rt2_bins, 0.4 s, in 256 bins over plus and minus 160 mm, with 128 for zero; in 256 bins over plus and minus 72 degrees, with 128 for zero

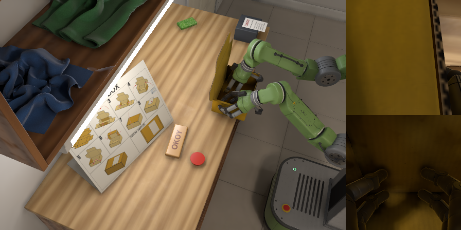R 601 -34 884, 30 3 -95, -5 100 1, 48, tips 18 -30 146, 18 34 147, -18 31 147, -18 -31 146. L 595 103 906, 74 2 -67, -6 100 -3, 14, tips 19 15 144, 18 -15 143, -18 -11 142, -18 13 144. Base. Camera 472 966 1999, 22 -55 -81, -92 -38 0

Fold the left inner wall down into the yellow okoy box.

0 128 128 128 128 128 128 151 128 128 128 128 126 128 128 128 128 128 128 128 128 128 128 128 128 128 255 127 126 127 128 126 130 128 132 127 128 126 126 128 128 128
